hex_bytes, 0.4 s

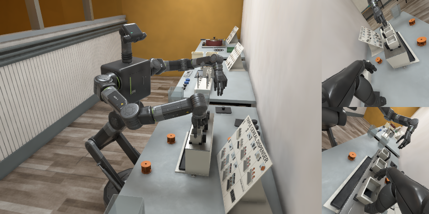R 155 615 1096, 0 100 0, 23 0 97, 80, tips 15 -1 124, 24 94 126, 6 94 125, -10 41 66, -21 39 59. L 357 579 1558, -1 100 -1, -9 1 100, 79, tips 15 0 124, 23 -94 126, 6 -94 126, -9 -40 67, -22 -39 60. Base. Camera 831, -2 40 92, 100 4 0

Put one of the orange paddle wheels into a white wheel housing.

8028055D48037F57F42AB8008008008008008008008008008008008008008008008008008008008008002BB800800800800800800800800800800800800800800800800800800
